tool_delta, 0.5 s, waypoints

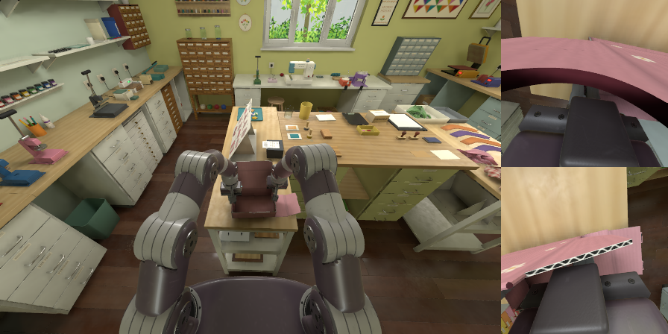R 125 693 543, 1 95 31, 100 0 -3, 0. L -89 710 487, 0 100 0, 100 0 3, 8. Base. Camera 769, 0 70 72, 100 0 0

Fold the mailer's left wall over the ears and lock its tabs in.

R500500504 L499500508500500501498 B500500500
